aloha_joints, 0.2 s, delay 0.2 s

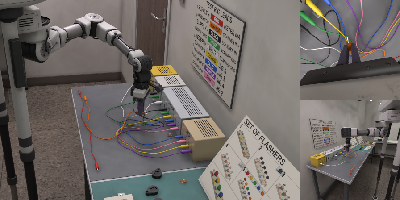R joints -29 91 102 118 -86 -79 -40, 611 -209 82, 0 -1 -100, -76 -65 1, 10. Torso joints 679. Base. Camera -253 -1430 946, 53 71 -47, 82 -58 5
[-0.509, 1.588, 1.776, 2.057, -1.494, -1.375, -0.690, 0.09, 0.679, 0.000, 0.000, 0.000]

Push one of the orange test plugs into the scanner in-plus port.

[-0.609, 1.589, 1.778, 1.880, -1.524, -1.360, -0.709, 0.00, 0.679, 0.000, 0.000, 0.000]
